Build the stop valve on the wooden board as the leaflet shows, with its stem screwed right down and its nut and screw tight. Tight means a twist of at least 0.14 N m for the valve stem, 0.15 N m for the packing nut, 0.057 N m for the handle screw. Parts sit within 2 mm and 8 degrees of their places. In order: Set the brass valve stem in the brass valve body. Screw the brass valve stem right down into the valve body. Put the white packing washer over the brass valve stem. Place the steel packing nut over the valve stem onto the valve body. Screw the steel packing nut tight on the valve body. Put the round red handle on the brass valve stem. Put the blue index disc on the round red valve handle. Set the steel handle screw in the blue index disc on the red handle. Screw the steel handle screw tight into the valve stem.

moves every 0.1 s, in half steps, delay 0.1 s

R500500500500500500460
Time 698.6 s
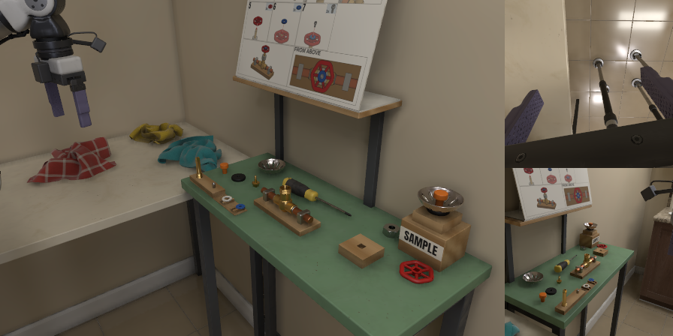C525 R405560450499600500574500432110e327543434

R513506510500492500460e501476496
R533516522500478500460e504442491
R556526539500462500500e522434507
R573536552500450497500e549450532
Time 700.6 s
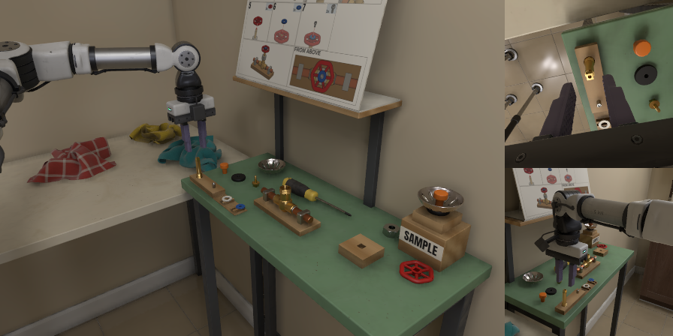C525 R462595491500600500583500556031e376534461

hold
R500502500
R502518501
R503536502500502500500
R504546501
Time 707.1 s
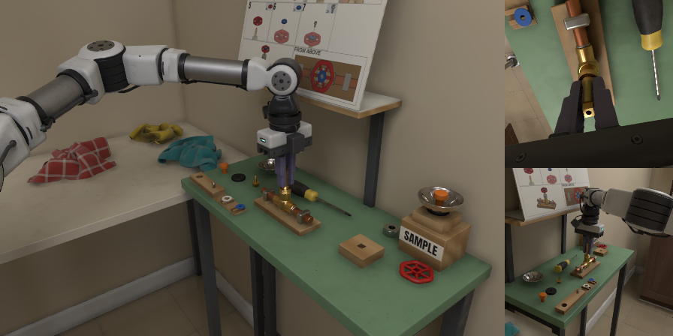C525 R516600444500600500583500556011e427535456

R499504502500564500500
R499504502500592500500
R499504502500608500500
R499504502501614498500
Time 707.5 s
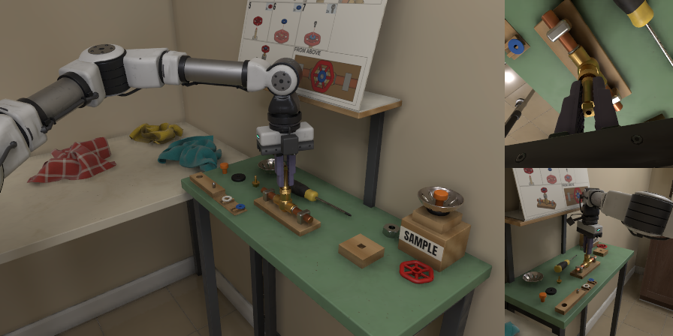C525 R516600444500600500599500510011e427537457

R499504502501614498500
R500504503501614498500
R502504501501614498500
R502504501501614498500
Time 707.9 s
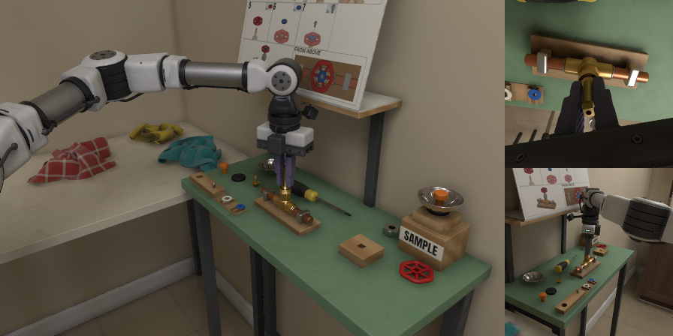C525 R516600444499600500577500436011e427540457

R502504501501614498500
R502504501501608498500
R502504501500582497500
R502504501500552497500
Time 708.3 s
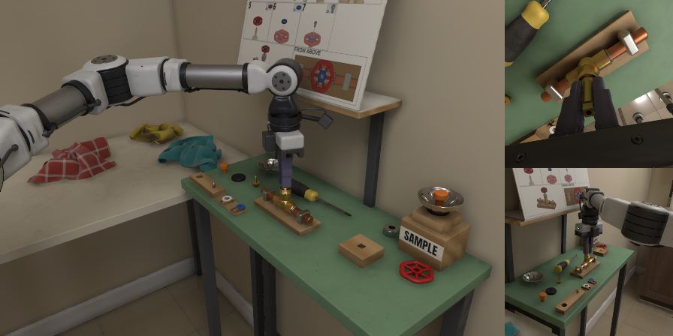C525 R516600444499600500513500401011e427542458

R502504501500526497500
hold
hold
hold
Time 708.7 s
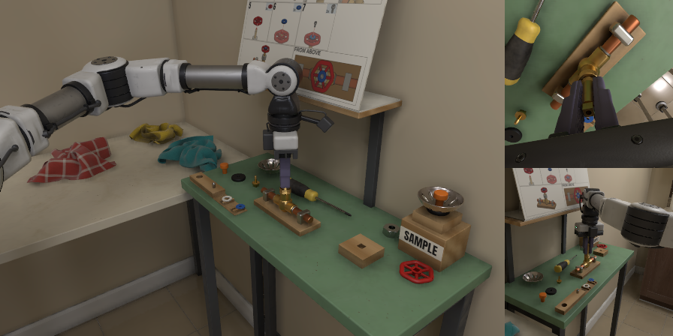C525 R516600444499600500496500400011e427543458

R500500500500500500500
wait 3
R500500500500500500514
R500500500500500500509
hold
hold
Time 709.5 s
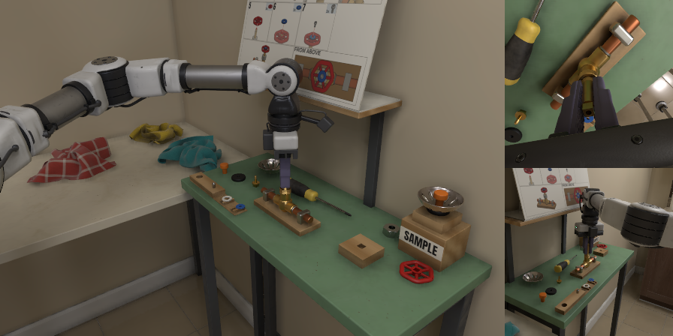C525 R516600444499600500496500400011e427543458

hold
hold
R500502500500490500500
R502502501498466499500
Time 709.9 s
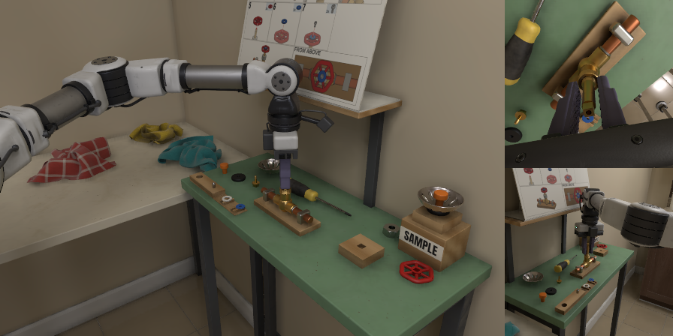C525 R516600444499600500496500400020e427543458

R502502501498438499500
R500502500500412500500
R500500500500394500500
R501500498500386500500
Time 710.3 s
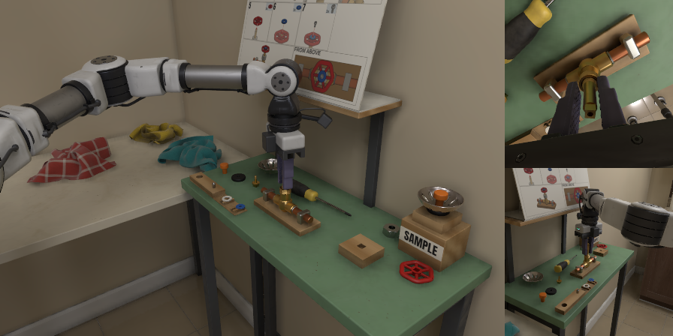C525 R516600444500600500534500406020e426542458

R500500500500386500500
R500500500499386502500
R500500500499386502500
R500500500500386500500
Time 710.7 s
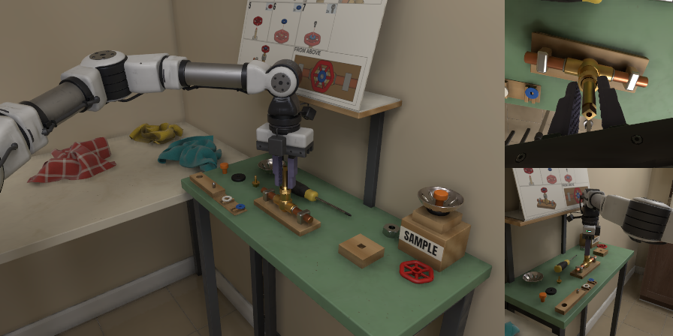C525 R516600444500600500591500459020e426540457

R500500500500386500500
R499500502500386500500
R500500500500384500500
R500500500500386500500
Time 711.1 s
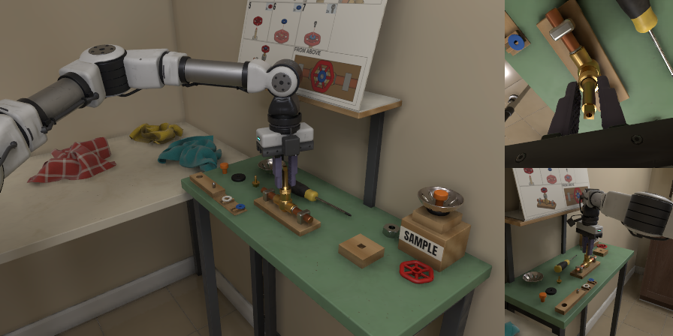C525 R516600444500600500593500536020e427537457

R500500500498386499500
R500500500498386499500
R500500500500386500500
R500500500499386502500
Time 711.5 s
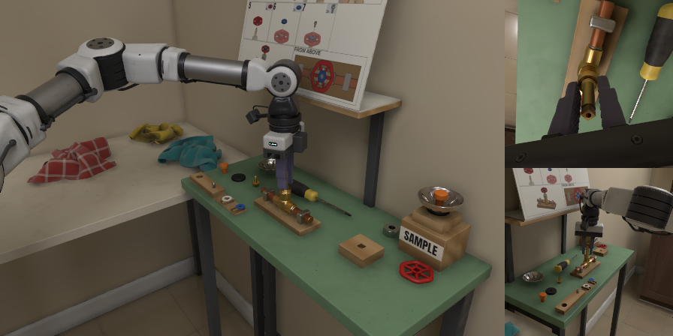C525 R516600444500600500539500592020e426533456

R500500500499384502500
R500500500500384500500
R500500500500386500500
R500498500500386500500
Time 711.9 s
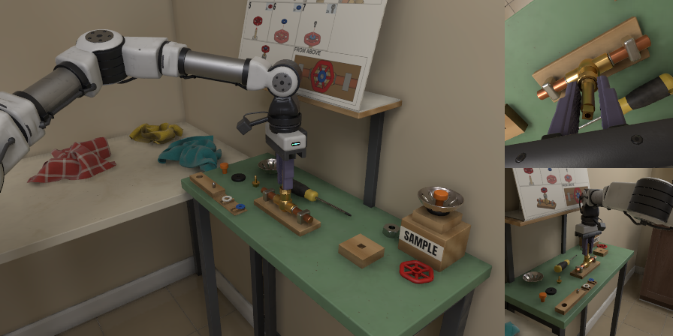C525 R516600444500600500460500592020e427529455

R498500499499386502500e501488496
R500500500500386500500e500498500
R500502500500386500500
R500500500500386500500e500500500
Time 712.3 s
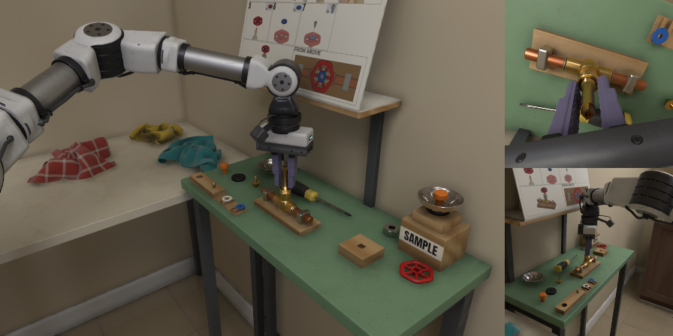C525 R516600444500600500407500536020e427527454

R500498500499392502500e499506502
R500500500499410502500
R500500500500434500500
R501500498500466500500
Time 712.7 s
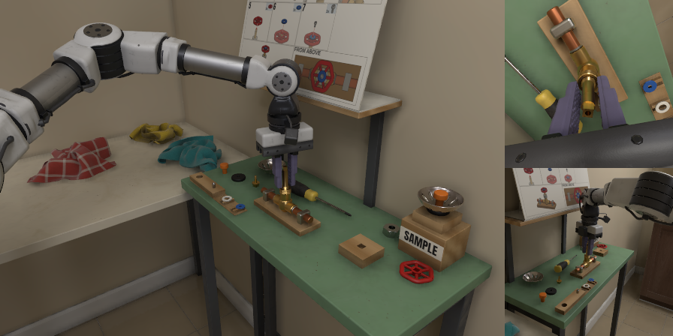C525 R516600444500600500407500464020e427527454

R500500500500488500500
hold
hold
R500498500500502500480
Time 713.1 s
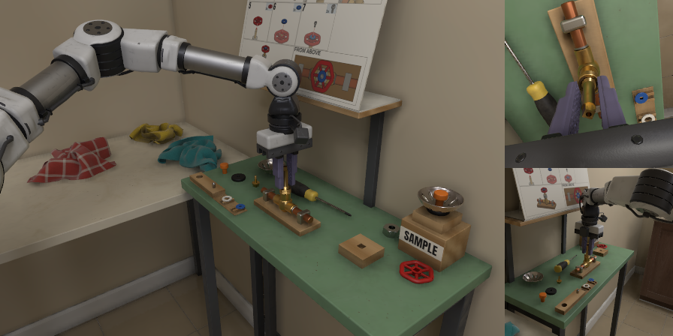C525 R516600444500600500414500450020e427526453

hold
R500500500500500500500
hold
hold
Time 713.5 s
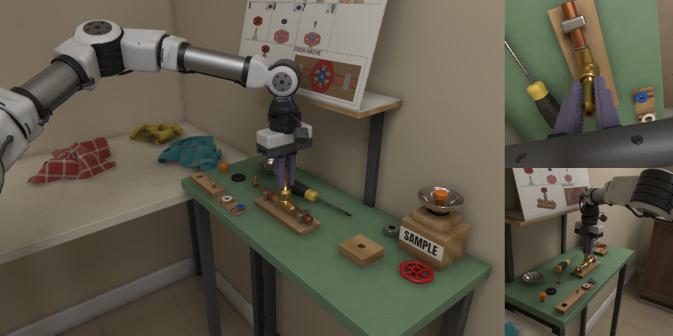C525 R516600444500600500413500450012e427526453

hold
R500500500500502500500
R500500500500522500500
R500500500500548500500
R500500500500578500500
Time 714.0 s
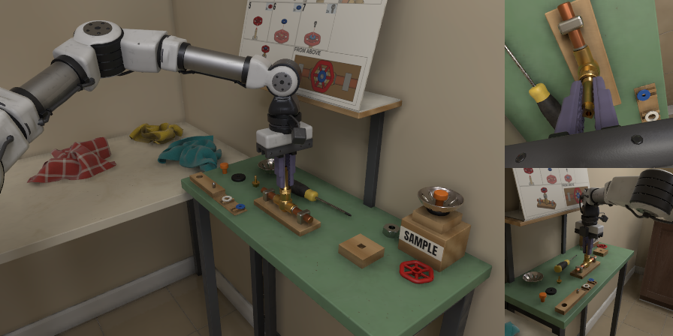C525 R516600444500600500409500459011e427526453

R500500500501598498500
R500500500501610498500
R500500500501614498500
R500500500501614498500
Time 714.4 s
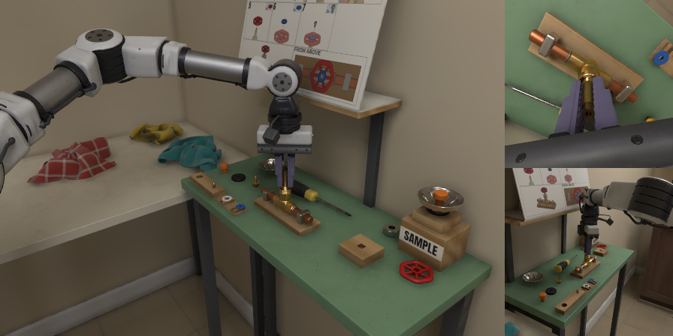C525 R516600444500600500403500526011e427529455

R500500500501614498500
R500500500501614498500
R500500500500614497500
R500500500500614497500
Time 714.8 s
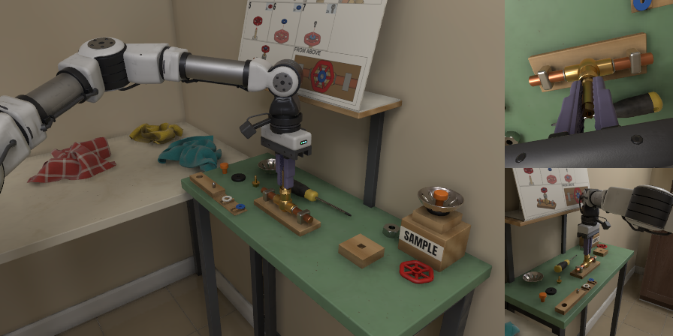C525 R516600444499600500451499587011e427534456

R499500502500616497500
R499500502500616497500
R499500502500614497500
R500500500500614497500
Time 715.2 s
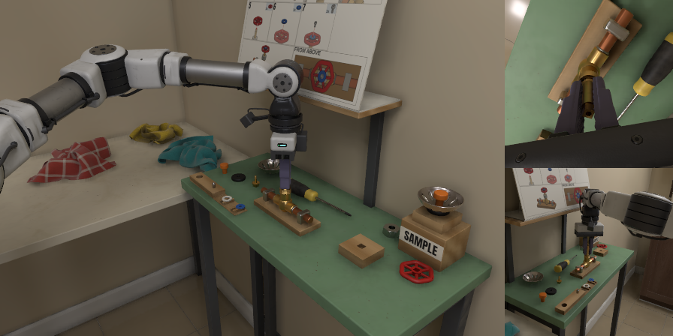C525 R516600444499600500529500596011e427537457

R499500502500614497500
R499500502498614499500
R499500502498614499500
R499500502498614499500
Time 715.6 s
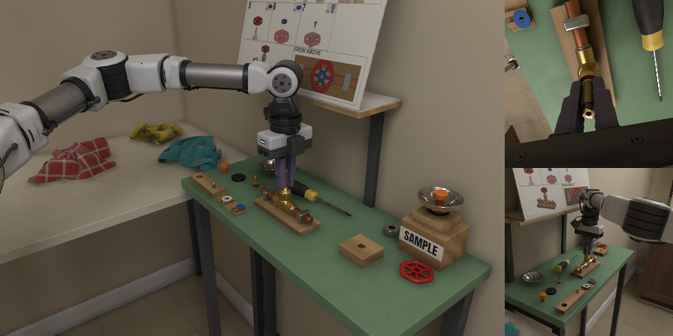C525 R516601444499600501589500546011e427540457

R499500502498614499500
R500500503498614499500
R500500503498614499500
R500500503498614499500
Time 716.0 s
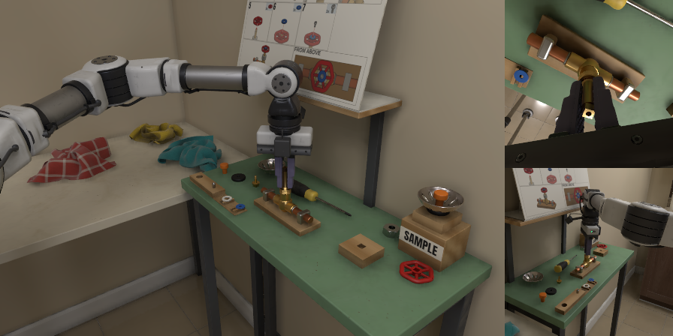C525 R516601444500600501595501468011e427542458

R500500503498614499500
R500500503498614499500
R502500501500614500500
R502500501500600500500
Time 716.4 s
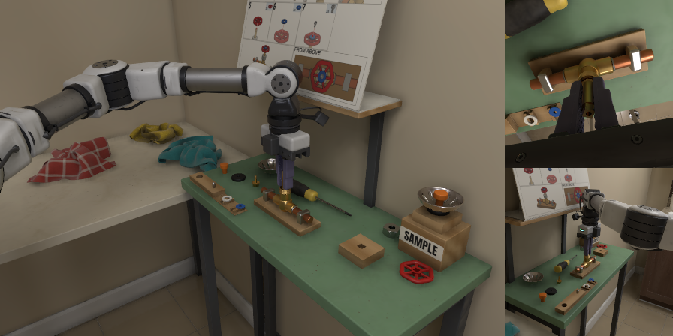C525 R516601444500600500543500410011e427544458

R502500501498580499500
R502498501500548500500
R502498501500520500500
hold
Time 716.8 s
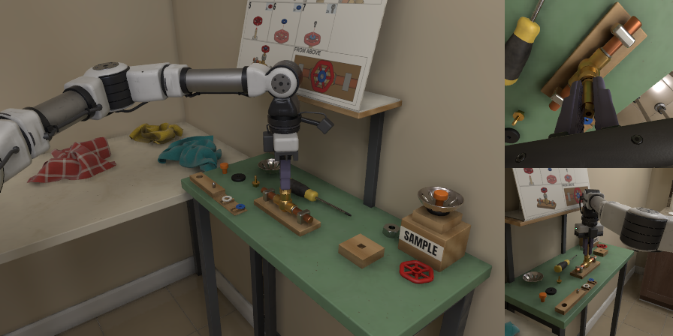C525 R516601444500600500497500400011e427546458

hold
R500500500500500500500
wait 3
R500500500500498500514
R500500500500500500509
R500500500500500500500
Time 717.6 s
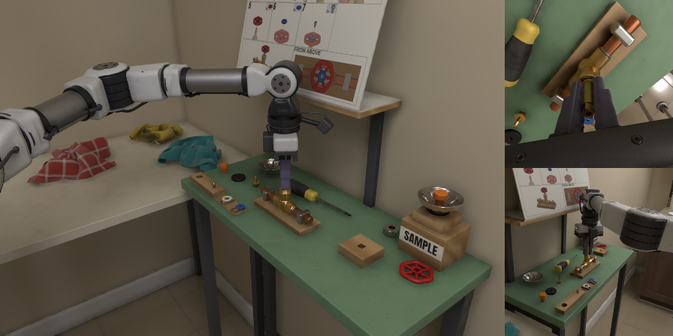C525 R516601444500600500496500400011e427546458

hold
hold
hold
R500500500500494500500
R500500500500472500500
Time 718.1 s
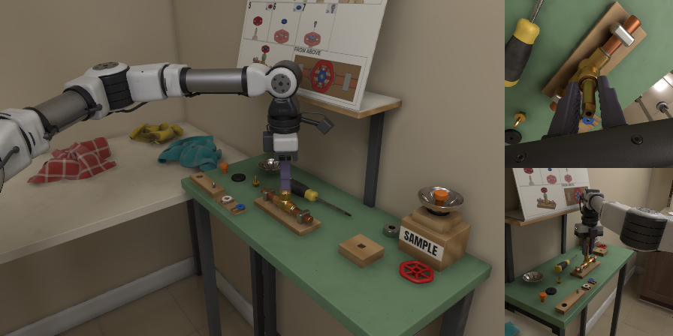C525 R516601444500600500496500400020e427546458

R502498501500444500500
R502498501498414499500
R500500500498396499500
R500500500500388500500
